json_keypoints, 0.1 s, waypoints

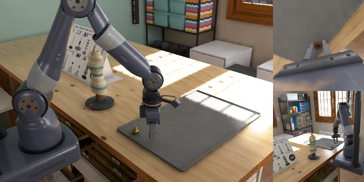R 383 -239 51, 0 0 -100, -64 -77 0, 28. Base. Camera -228 -888 647, 58 69 -43, 76 -65 -3
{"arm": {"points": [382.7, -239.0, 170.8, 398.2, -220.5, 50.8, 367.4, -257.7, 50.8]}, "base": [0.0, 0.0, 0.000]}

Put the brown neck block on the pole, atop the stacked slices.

{"arm": {"points": [397.5, -144.4, 255.0, 403.2, -126.3, 134.9, 390.5, -162.6, 135.0]}, "base": [-0.3, 0.1, 0.000]}
